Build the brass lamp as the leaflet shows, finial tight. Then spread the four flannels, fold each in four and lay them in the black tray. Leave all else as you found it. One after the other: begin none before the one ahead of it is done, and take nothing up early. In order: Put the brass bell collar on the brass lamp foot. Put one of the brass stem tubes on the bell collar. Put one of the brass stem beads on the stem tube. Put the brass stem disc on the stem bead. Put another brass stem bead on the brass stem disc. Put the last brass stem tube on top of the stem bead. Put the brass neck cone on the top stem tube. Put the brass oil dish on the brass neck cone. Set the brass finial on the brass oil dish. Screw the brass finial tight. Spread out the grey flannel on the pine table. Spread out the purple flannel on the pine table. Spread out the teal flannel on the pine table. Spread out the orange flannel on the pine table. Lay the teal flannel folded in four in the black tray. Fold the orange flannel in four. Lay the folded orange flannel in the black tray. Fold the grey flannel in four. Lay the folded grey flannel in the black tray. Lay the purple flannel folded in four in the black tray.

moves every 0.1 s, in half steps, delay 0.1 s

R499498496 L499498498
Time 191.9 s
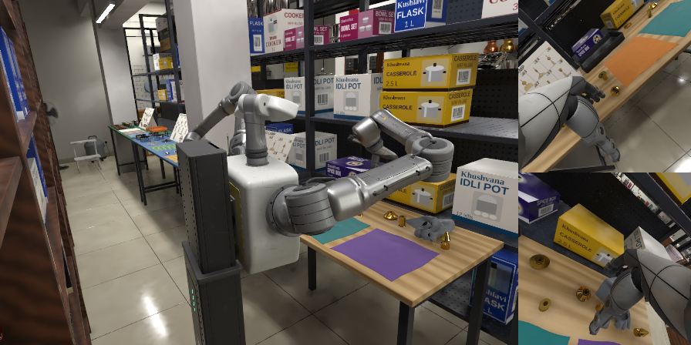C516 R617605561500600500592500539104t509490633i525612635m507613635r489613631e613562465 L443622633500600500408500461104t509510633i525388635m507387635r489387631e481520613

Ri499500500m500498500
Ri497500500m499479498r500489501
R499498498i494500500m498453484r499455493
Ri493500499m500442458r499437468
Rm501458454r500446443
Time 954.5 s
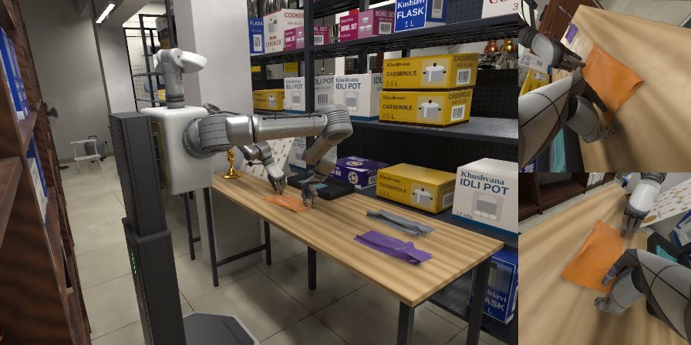C516 R549645600500599483449515585016t515528634i517573635m507547580r489544571e559541518 L516645652514595527446485583017t515473634i516427635m507453581r489457571e429546689

hold
R499498496t500498500i499509501 L496492501t500502500i501500500
R499488496i499510501 L496480501i501499500
R497472499t500498500i499508501 L499464496i500497500
R496460500502500499500i499502500 L497456488499500498500i499497500
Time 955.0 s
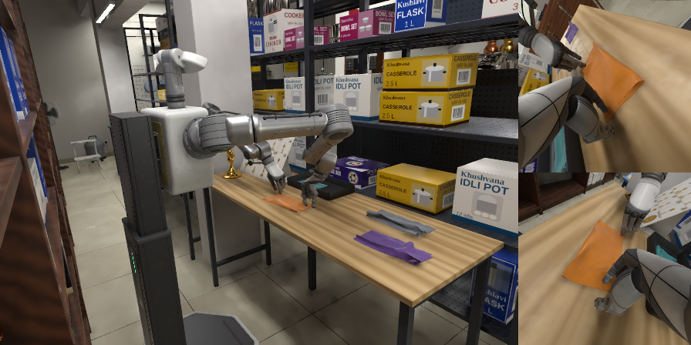C516 R550644600500598482449515585022t515526634i516581636m507547580r489544571e559539517 L515643652514595527446484583018t514474634i517427635m507453581r489457571e428543689

R490462508504500500500i500495499 L495462472500502496500
R487470520505500502500i501494499 L495476459500502494500
R482478531506500504500i501495499e496498517 L495488450497500493500
R479484534508500503500 L496492448496500491500
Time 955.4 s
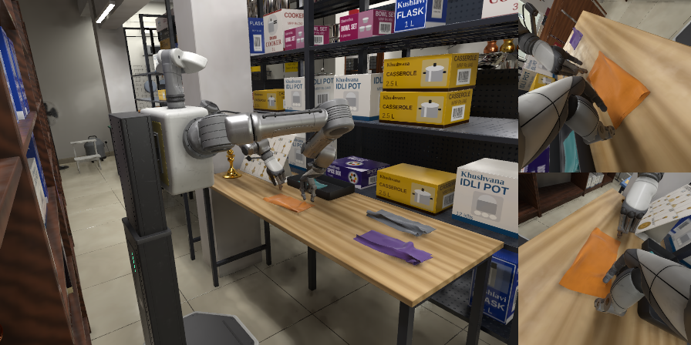C516 R548636603499599485449512585021t514526634i516578636m507547580r489544571e559536518 L515636646517595526446487583020t514475634i517425635m507453581r489457571e425544690

R478486537510500503500 L494492446498502490500
R477486535510500503500 L493492445498502490500
R476490533508500503500 L493492445498500490500
R476494533508500503500 L494492446498500490500
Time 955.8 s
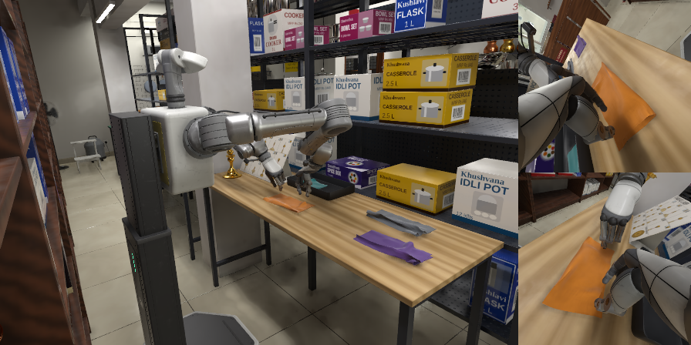C516 R543634612497600492449506586020t514526634i517577635m507547580r489544571e558537521 L514634634524594525446492584020t514475634i516424635m507453581r489457571e423553690

R475498534507500502500 L498494447497500488500
R471502535507500502500e492510533 L503498447496500489500
R470504533 L508504450496500491500
R471504531504500500500 L512506450498502490500
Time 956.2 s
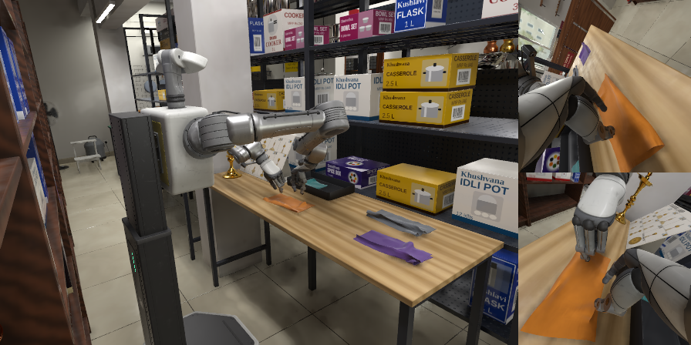C516 R537634620495600496449501586020t514526634i517577635m507547580r489544571e556538528 L515634623531592522445498584020t514475634i516424635m507453581r489457571e424564688

R477502524504500500500 L512506459498502490500
R481502516504500500500 L507504469497500493500
L502502484
R496500500
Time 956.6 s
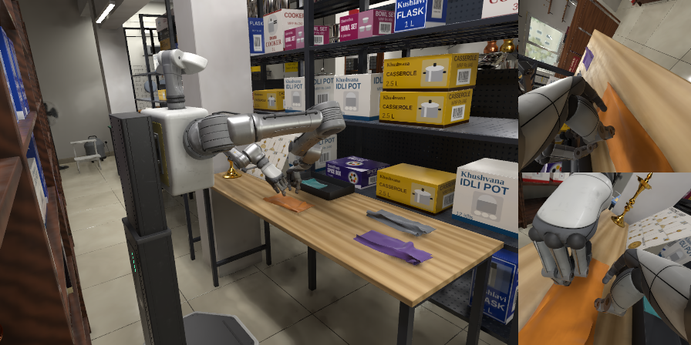C516 R533635625495600499449499586020t514526634i517577635m507547580r489544571e555539531 L517635615536591521446503584020t514475634i516424635m507453581r489457571e426571686

L499500498
hold
hold
L499498498
R497500499 L499502498
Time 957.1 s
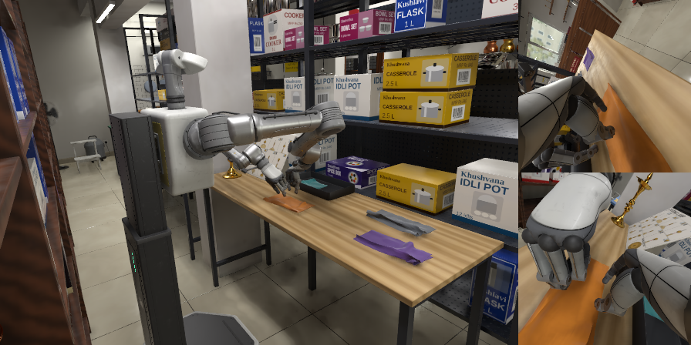C516 R533635625495600499449498586020t514526634i517577635m507547580r489544571e555539531 L518635615537591521446503584020t514475634i516424635m507453581r489457571e426571686

R497504499500498500500 L500506496
R499512496 L500512496502498499500
R499518496500498500500 L500518494500496500500
R499520498500496500500 L500520494500494500500
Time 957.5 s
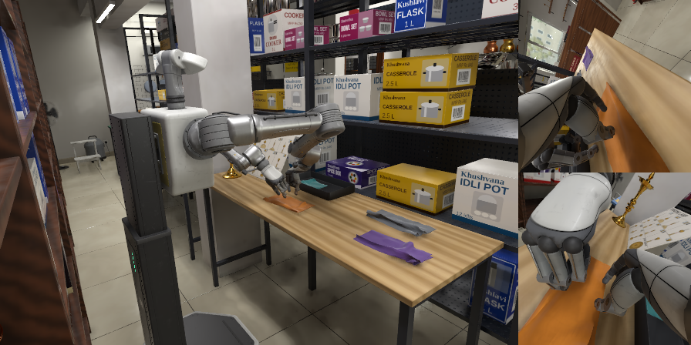C516 R533638625494600498448498585020t514526634i517577635m507547580r489544571e555542531 L518638615536591521445503583020t514475634i516424635m507453581r489457571e426574685

R497520499 L500520494
R497520497502498499500e497524508 L500520494499496498500
R499520496502498499500e497520503 L500520494499496498500
R497520497500498500500e496524506 L498522494
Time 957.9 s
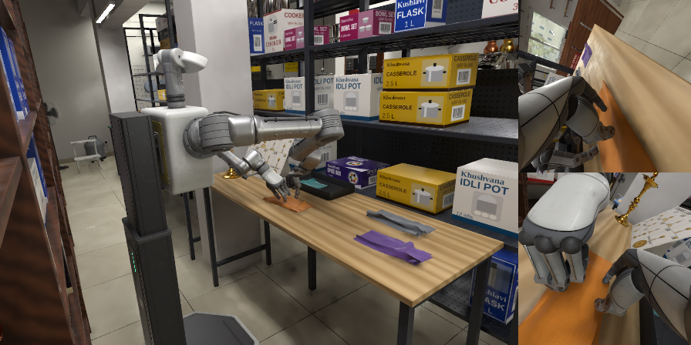C516 R533642625494600499446498584020t514526634i517577635m507547580r489544571e555546532 L518642614536590522442503581020t514475634i516424635m507453581r489457571e425580683

R497520499500498500500e496528506 L499524496500498500500
R499516498e497524503 L501518497500498500500
R499514496500498500500e497522503 L499514496500498500500
L499508496
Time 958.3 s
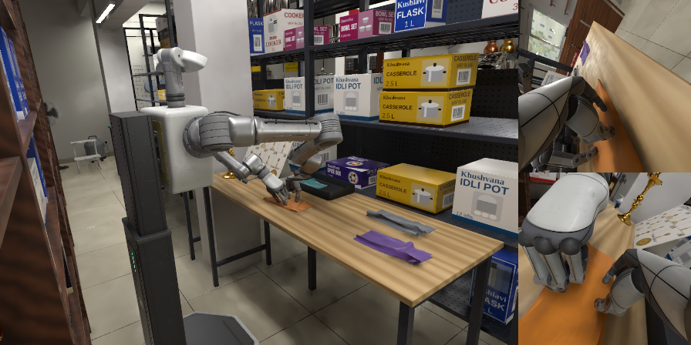C516 R533646625494600498445498583020t515526634i517577635m507547580r489544571e554550533 L518647613536590523441503580020t514475634i516424635m507453581r489457571e424583681

R499506498
Rt500504499i500495499m500500499r500500499
Rt501509498i501491498m500500496r500500497
Rt501509498
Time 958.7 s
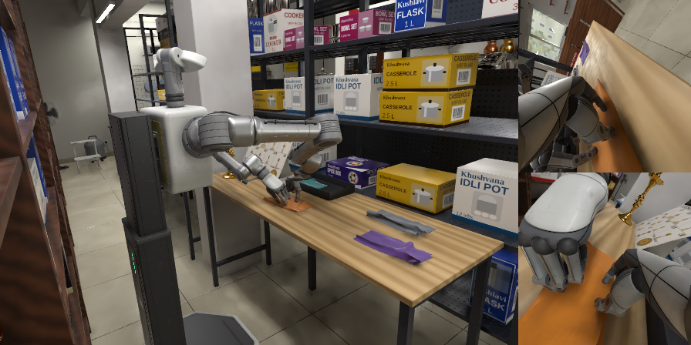C516 R533646625495600498444499583016t515528633i517573634m507547579r489544570e554550533 L518647613536590523441503580021t514476634i516424635m507453581r489457571e424584681

Rt500506499m500500497r500500497 Lt500499500
Rt500502500i500499500m500500497r500500497 Lt500498500
Rt499499501i499501501m500500497r500500497
R497504497t500501500i500500501m500500497r500501497 Li500501500
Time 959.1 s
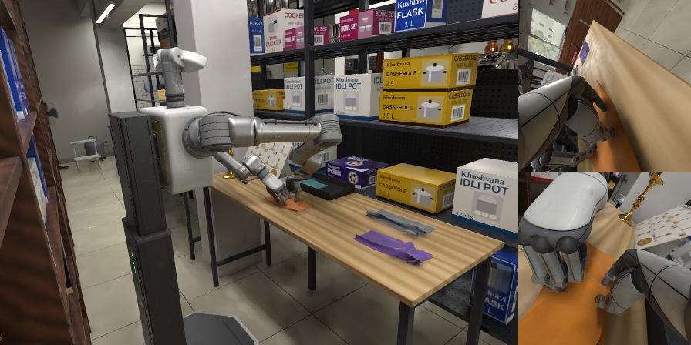C516 R533646625495600498444498583010t516532633i517569634m507547574r489544566e554550533 L518647613536590523441503580021t514475634i516424635m507453581r489457571e424584681

R500504494t500508499i500493499m500500497 L495506504t501495500i500504500
R501504491t501515496i502486496r500501498 L494506507
R502504488t501514497i502486496m500501497r500501498 L494506507i500504500
R503504490t500512497i501488497r500501497 L493506505t501497500i500504500
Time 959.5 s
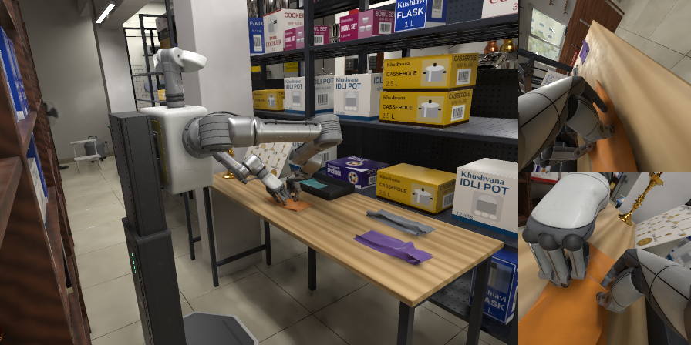C516 R533647624494600498444498583000t517542631i518561632m507547571r489545563e555550532 L517647614536590523441503580014t515471634i517428635m507453580r489457571e423583682

R503500490t500507498i501492498m500501498 L495506504t501498500i500504500
R503502490t500508498m500501498r500501498 L495506504t500498501i500504500
R503502490t500509498i502490497 L494506507i500504500
R503502490t500509498 L494506507t500499501i500505500
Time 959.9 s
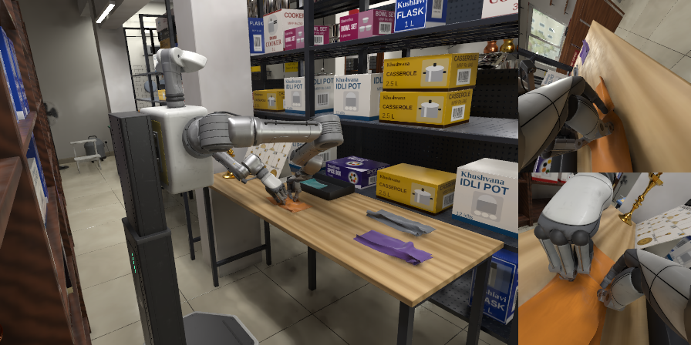C516 R533647623494600499444498583000t518544631i518561633m507549568r489546561e555550530 L517647615536590523441503580007t516465634i517432635m507453580r489457571e422582682

R503502490t500509497i501489496 L496506506t500498501i500505500
R501502491t500510497i501488496 L498506505t500498501i500505500
Rt500510497 Lt500498501i501506500
R500504496t500510496i502488496 L499508503t500497500i501507499
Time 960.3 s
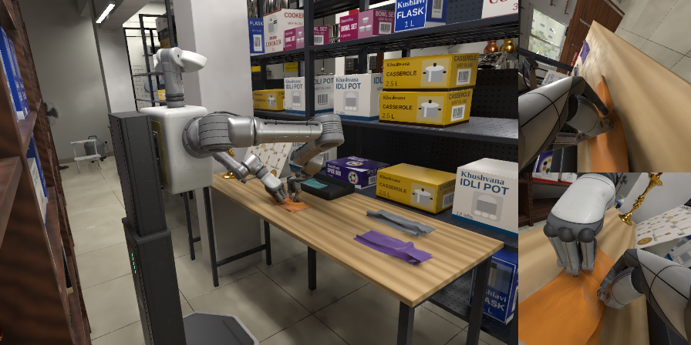C516 R534646622494600499444498583000t518544632i518561634m507549568r489546560e555550529 L516646616536590523441503580002t516462634i517435636m507453580r489457571e422582682

R500504496t500511496i502487495 Lt501496500i501509499
Rt500511496 Lt501495500
Rt500511496 Li501504499
Rt500511496 Lt501494500
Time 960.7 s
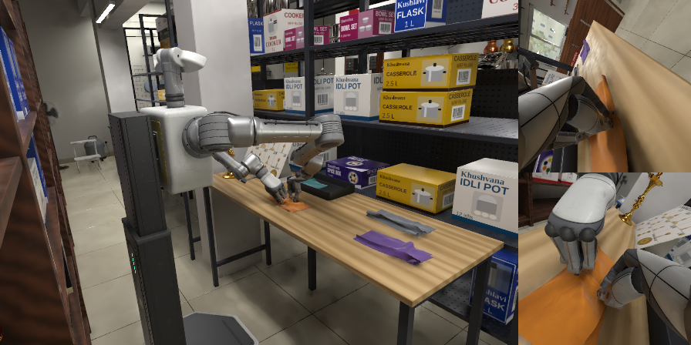C516 R534647622494600499444498583000t518544632i518561634m507549568r489546560e555550529 L516646616536590523441503580000t517460635i517439636m507453580r489457571e421582683

Rt500511496 Lt501493499
Rt500511496 Lt501492499
Rt500511496 Lt502491499
Rt500511496 Lt501492499i500503499
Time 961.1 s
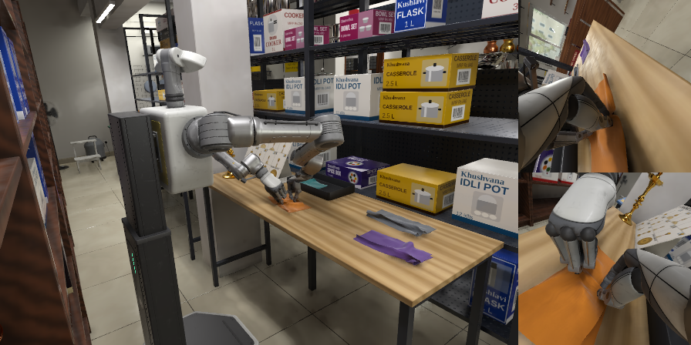C516 R534647622494600499444498583000t518544632i518561634m507549568r489546560e555550529 L516646617536590523440503580000t517458636i517439636m507453581r489457571e421582683

Rt500511496 Lt501488496i501510497m500500498r500500499
Rt500511496 Lt502481493i503517494m500500496r500500497
Rt500511496 Lt503477490i504521492
Rt500511496 Lt503477491m500500497r500500497
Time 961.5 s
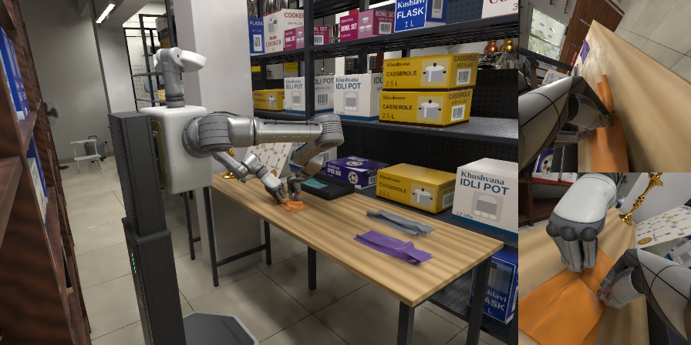C516 R534647622494600499444498583000t518544632i518561634m507549568r489546560e555550529 L516646617536590523440503580000t517457636i518442635m507453577r489457569e421582683

R500502496t500511496 Lt503477491m500500497r500500497
R501498497t500511496 L501504497t503477491m500500497r500500497
R499492498t500511496 L501498497t503477491m500500497r500500497
R498486501500502500500t500511496 L500490496t503477491m500500497r500499497
R496478501t500511496 L500480496500502500500t503477491m500500497r500499497
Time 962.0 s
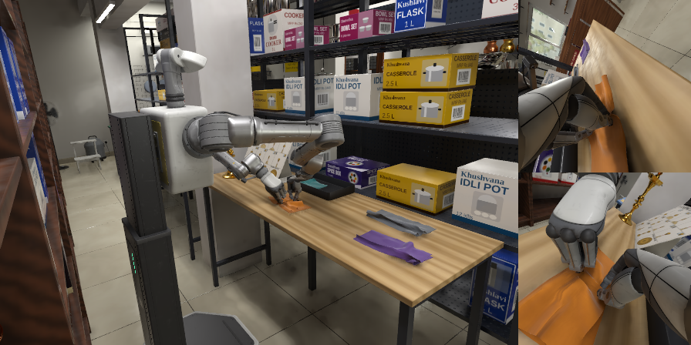C516 R534646622494600498444498583000t518544632i518560634m507549568r489546560e556549529 L517646617536591523440503580000t517457635i518443635m507453573r489457565e422581683

R496474501501502497500t500511496 L498476494t502483494i502513495m500500497r500499497
R496474501t500511496 L498476494500502500500t501488496i501508497m500500497r500499497
R495476504500502500500t500511496e498486507 L500476496500502500500t501487496m500499497
R495478504t500511496e497484510 L501476497503502501500t501487496r500498499
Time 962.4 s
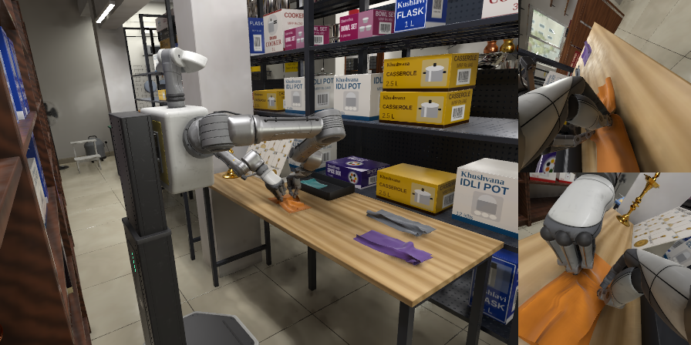C516 R533641623495600499446498584000t518544632i518560634m507549568r489546560e556544530 L517641616536591522442503581000t517457635i518442636m507452569r489455561e423577684

R495478504498502501500t500511495i502487495e498484507 L501478497503502501500t502487496
R497478503500504500500t500511495e501486504 L500478496500502500500t502487496
R497478503t500511496e499492503 L499478496500504500500t502487496
R497476503500502500500t500511496e499492503 L499476496t502487496
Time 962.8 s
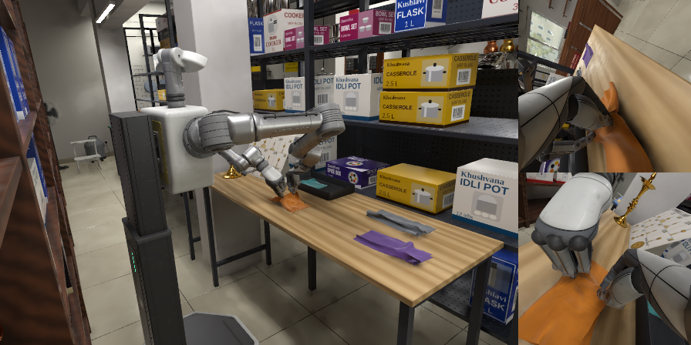C516 R533636624495600499448498585000t518544632i518560633m507549568r489546560e555539531 L517636616536590522443502582000t517457636i518442636m507451568r489453561e425573685

R496482501t500511496e498494507 L499482496t502487496
R496488501499502498500t500512495e499498503 L499486498t502487496
Rt500512495e499502503 L499492498500502500500t502487496
R497498499500500500500t500512496 Lt502487496
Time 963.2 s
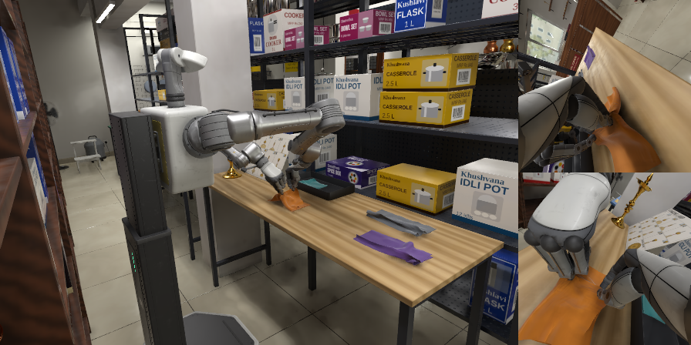C516 R533633625495600498449499586000t518544632i518560634m507549568r489546560e555537531 L517633615536590522444502583000t517457636i518442636m507451568r489453561e425570686

Rt500512496 Lt502487496
Rt500511495 Lt502487496
Rt500512495 Lt502487496
R499496496t500512495i502486495 L499496498t502487496
R499490498t500512496 L501490497t502487496
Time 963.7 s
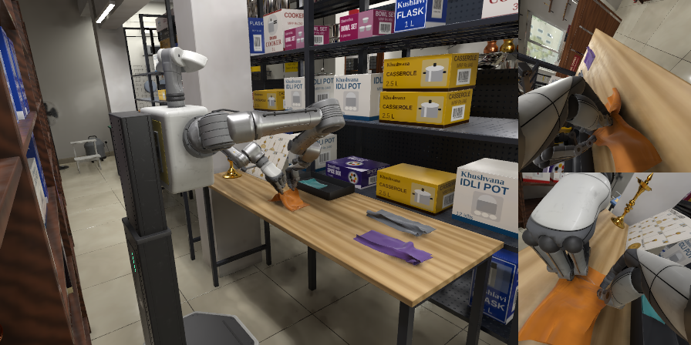C516 R533633625495600498448499586000t518544632i518560634m507549568r489546560e555537531 L517633615536591522445502583000t517457636i518442636m507451568r489453561e425570686

R500482500t500512495 L502482499t502487496
R502472499500502500500t501513495 L502474499503500501500t502487496
R503466501t501513495 L503468501t502487496
R504464500t501513495 L504464500502502499500t502487496
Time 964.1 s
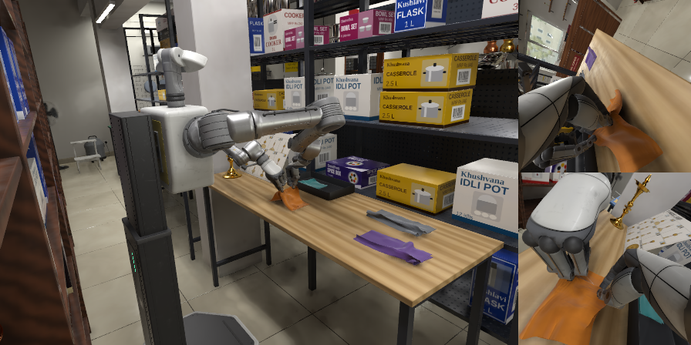C516 R533628626495600498449499586000t518544633i518559634m507549568r489546560e555534530 L518629616536590523445501583000t517457636i518442636m507451568r489453561e427566687

R504466500499500498500t501513495 L504464500t502487496
R505464502t501513495e497480503 L504464500t502487496
R506464504500502500500t501513495e497482503 L506466504502500499500t502487496
R507466506t501513495e498488501 L507466506t502487496
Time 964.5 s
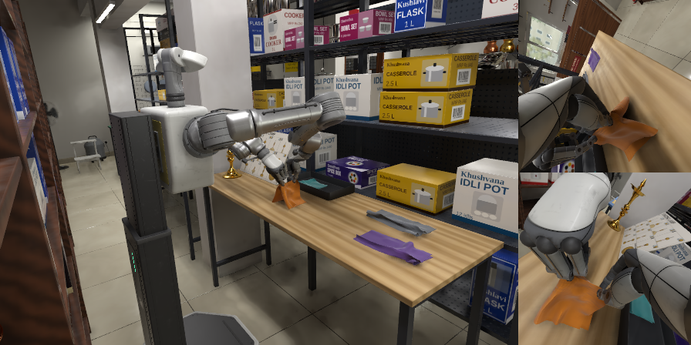C516 R535621627496600498449500586000t518544633i518559634m507549568r489546560e555529530 L519621616537590523445501584000t517457636i518442636m507451568r489453561e428559688

R507466506t501513495e499494498 L507466506t502487496
R507466508499500498500t501513495e498494501 L507466506502502499500t502487496
R507468508499502498500t501513495 L507468508t502487496
R508468510t501513495 L508468510t502487496
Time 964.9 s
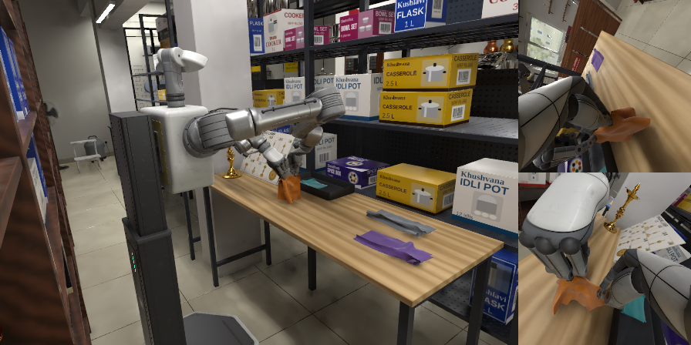C516 R537614629496600498450500587000t518544633i518559634m507549568r489546560e555526530 L521614618537590524446500584000t517457636i518442636m507451568r489453561e428552689

R509468512t501513495 L511468511t502487496
R509468512t501513495 L511468511t502487496
R509468512502502499500t501513495 L511468511502500499500t502487496
R511468511t501513495 L511468511t502487496
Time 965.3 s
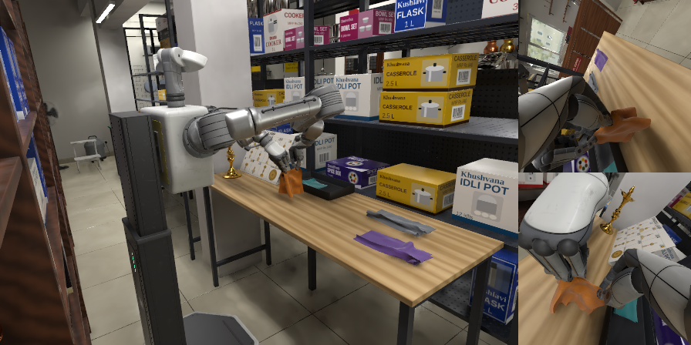C516 R539607632496600498451500587000t518544633i518559634m507549568r489546560e554524530 L523608621538590524446500584000t517457636i518442636m507451568r489453561e429545689

R511468511t501513495 L509470512t502487496
R507476508t501513495 L506476509t502487496
R504482505t501513495 L504482505t502487496
R501492502t501513495 L503490501t502487496
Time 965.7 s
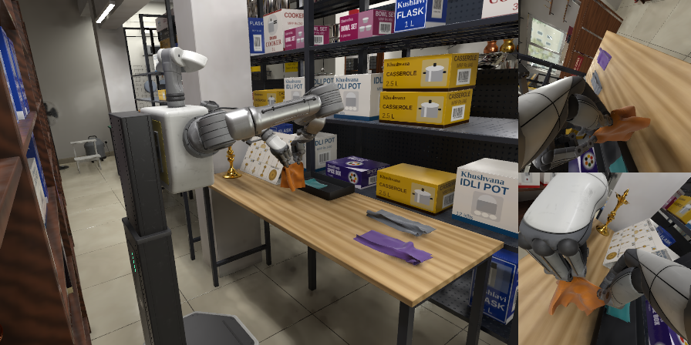C516 R541602634496600499452500587000t518544633i518559634m507549568r489546560e554523531 L525602624538589524446500584000t517457636i518442636m507451568r489453561e428540689

Rt501513495 Lt502487496
Rt501513495 Lt502487496
Rt501513495 Lt502487496
Rt501513495 Lt502487496
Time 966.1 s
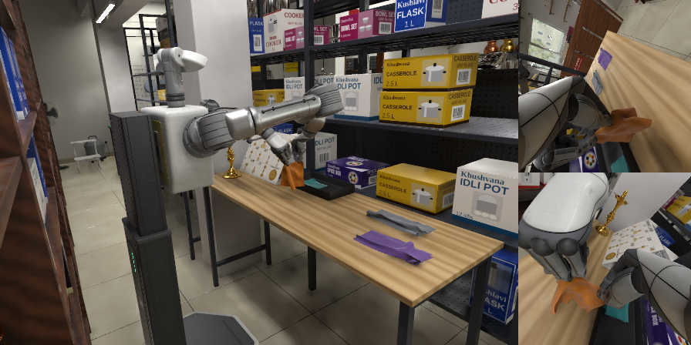C516 R541601635496600498451500587000t518544633i518559634m507549568r489546560e554524531 L526601624538589524446500584000t517457636i518442636m507451568r489453561e428540689

Rt501513495 Lt502487496
Rt501513495 Lt502487496
Rt501513495 Lt502487496
Rt501513495 Lt502487496
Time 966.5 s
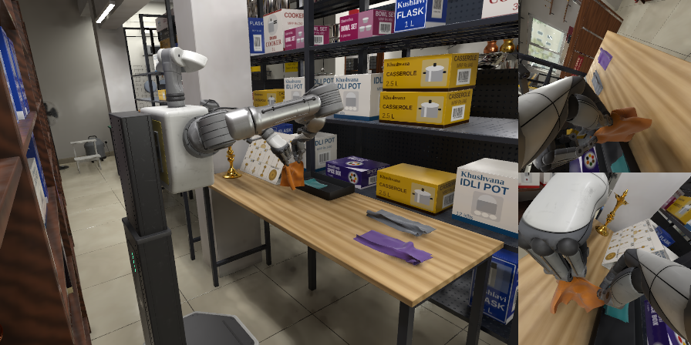C516 R541601635496600498452500587000t518544633i518559634m507549568r489546560e554524531 L526601624538589525446500584000t517457636i518442636m507451568r489453561e428540689

Rt501513495 Lt502487496
Rt501513495 Lt502487496
Rt501513495 Lt502487496
Rt501513495 Lt502487496
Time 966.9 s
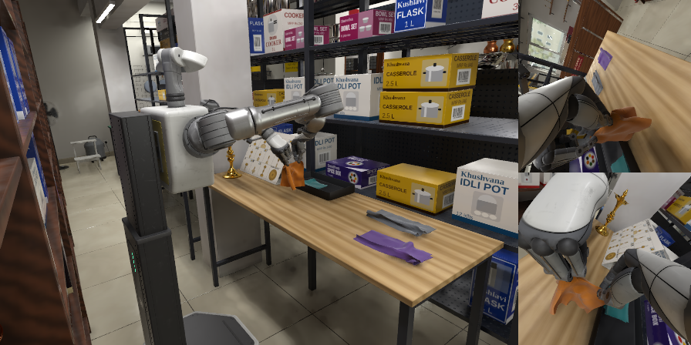C516 R541601635496600498452500587000t518544633i518559634m507549568r489546560e554524531 L526601624538589525446500584000t517457636i518442636m507451568r489453561e428540689

Rt501513495 Lt502487496
Rt501513495 Lt502488496 B502498500
Rt501513495 Lt502488496 B509492500
Rt501513495 Lt502487496 B519483500
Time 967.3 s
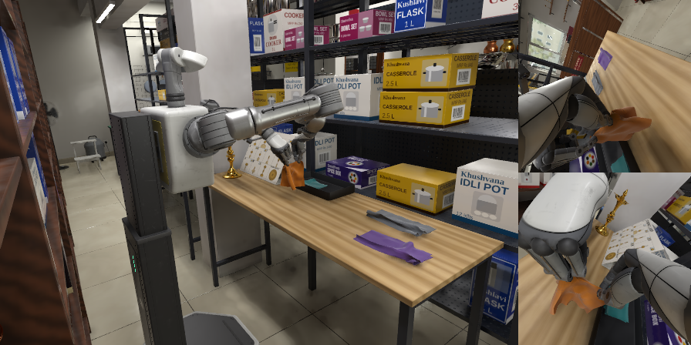C516 R542601634497600498452500587000t518544633i518559634m507549568r489546560e556524531 L526601624538589524446500584000t517457636i518442636m507451568r489453561e431540689

Rt501513495 L507502495500500500500t502487496 B528475500
Rt501513495 Lt502487496 B536468499
R505500496t501513495 L505500496t502487496 B541463499
Rt501513495 Lt502487496 B544460499
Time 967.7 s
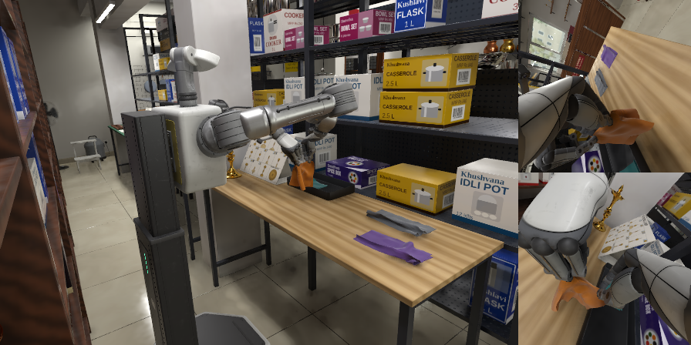C516 R560601631496600498452500588000t518544633i518559634m507549568r489546560e576524527 L545602621538589524446500584000t517457636i518442636m507451568r489453561e451540686

Rt501513495 Lt502487496 B545460499
Rt501513495 Lt502487496 B543462499
Rt501513495 Lt502487496 B540465499
Rt501513495 Lt502487496 B533471499
